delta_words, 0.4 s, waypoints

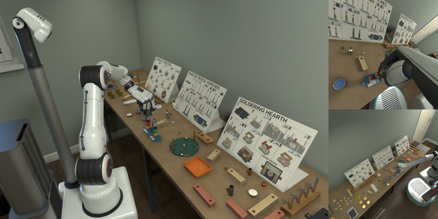R -155 690 1250, 0 100 2, 95 0 -32, 7, tips 21 53 176, 33 81 178, 8 81 178, -14 60 81, -31 59 73. Base. Camera 827, -3 48 88, 100 7 0

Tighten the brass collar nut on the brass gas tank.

R left 1 down 3 tipnear 1 cw 42 tipleft 1 close 6t502507498i499497499m500497499r500501498l500501499 B500500500
